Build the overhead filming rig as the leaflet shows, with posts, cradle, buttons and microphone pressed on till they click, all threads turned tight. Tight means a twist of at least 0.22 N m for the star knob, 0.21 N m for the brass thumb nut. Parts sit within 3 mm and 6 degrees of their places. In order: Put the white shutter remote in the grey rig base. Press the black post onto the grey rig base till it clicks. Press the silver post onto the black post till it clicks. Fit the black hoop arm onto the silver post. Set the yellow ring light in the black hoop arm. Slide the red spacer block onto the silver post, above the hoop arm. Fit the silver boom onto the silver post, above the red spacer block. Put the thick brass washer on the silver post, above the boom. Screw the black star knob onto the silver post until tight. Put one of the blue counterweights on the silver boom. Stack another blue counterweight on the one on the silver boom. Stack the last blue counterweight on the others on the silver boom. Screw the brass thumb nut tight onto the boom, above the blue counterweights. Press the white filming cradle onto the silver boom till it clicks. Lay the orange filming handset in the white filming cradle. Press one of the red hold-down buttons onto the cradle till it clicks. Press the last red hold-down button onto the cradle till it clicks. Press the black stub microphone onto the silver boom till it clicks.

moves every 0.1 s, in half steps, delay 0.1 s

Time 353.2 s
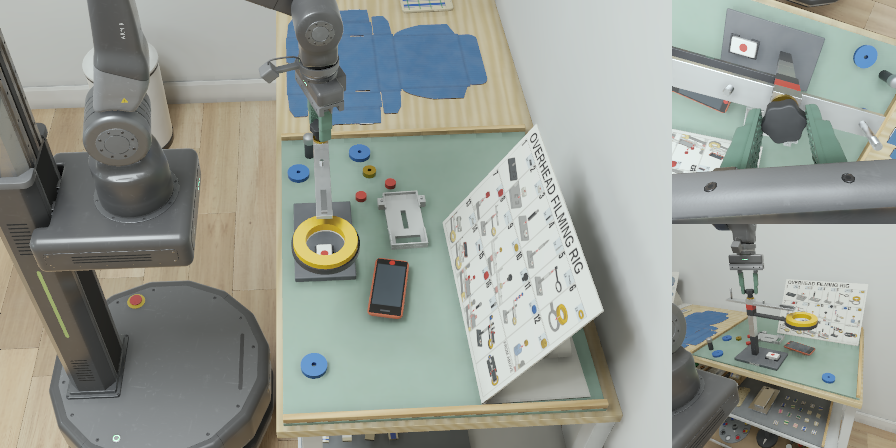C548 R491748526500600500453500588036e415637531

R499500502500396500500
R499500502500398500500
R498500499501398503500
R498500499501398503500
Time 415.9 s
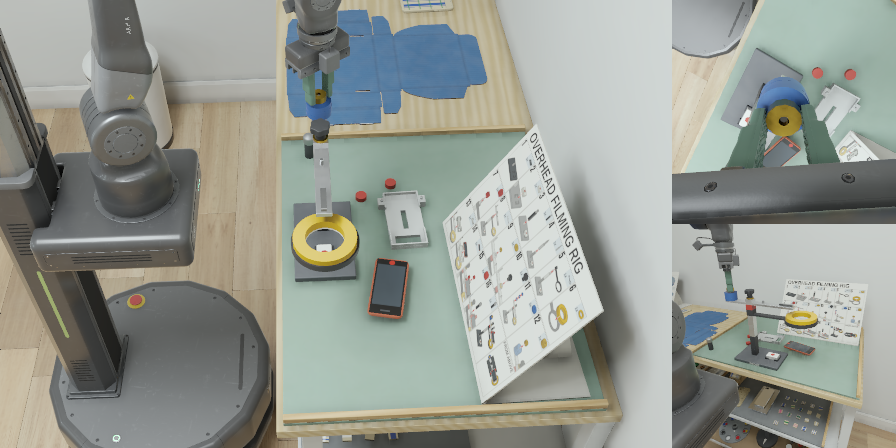C548 R490747547500600500585500552029e414637535

R498500503502610501500
R498498503503610499500
R498498503501610498500
R499498502500612500500
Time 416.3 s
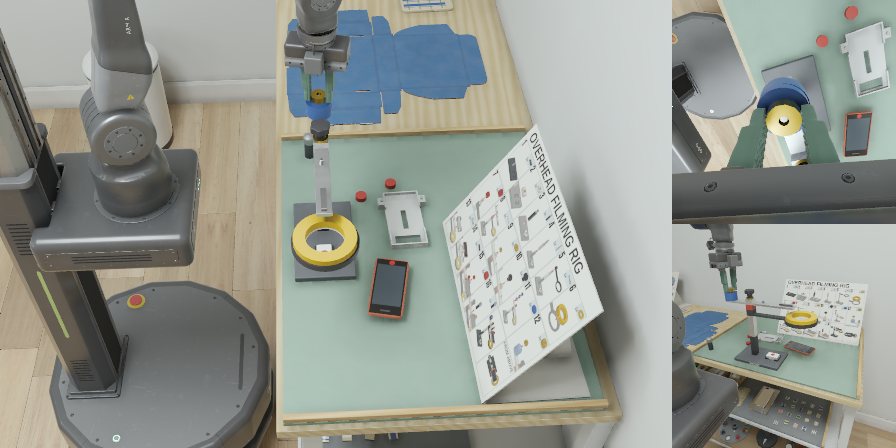C548 R490747547500600500596500472029e414637535

R499498502500604500500
R499498502500564500500
hold
hold
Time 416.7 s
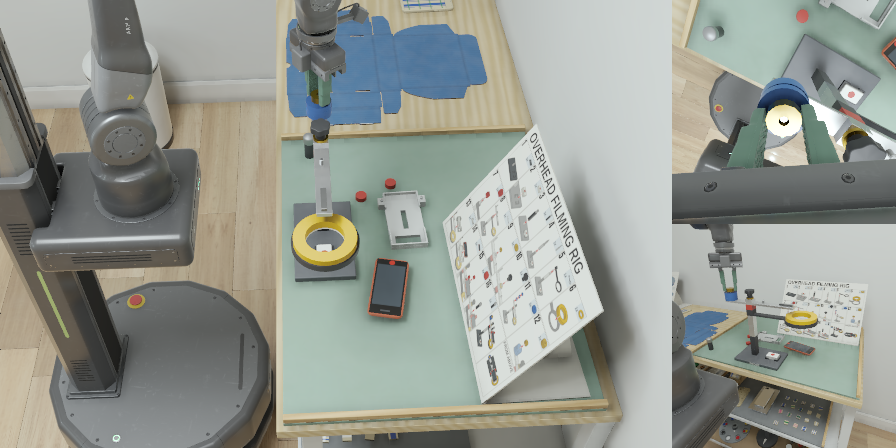C548 R490747548500600500555500417029e414637535

hold
R499498502500500500510
R499498502500500500509
hold
hold
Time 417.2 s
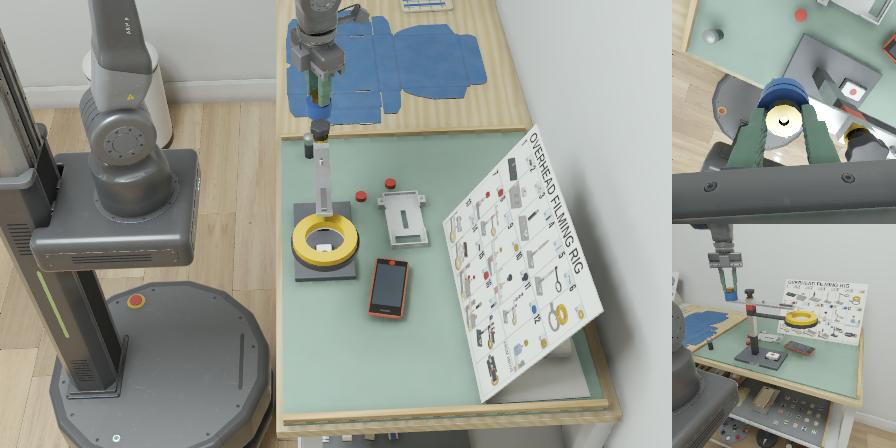C548 R490747548500600500554500416038e414637535

R498500499500474500500
R498500499501430498500
R500500500501400498500
R500500500500392500500
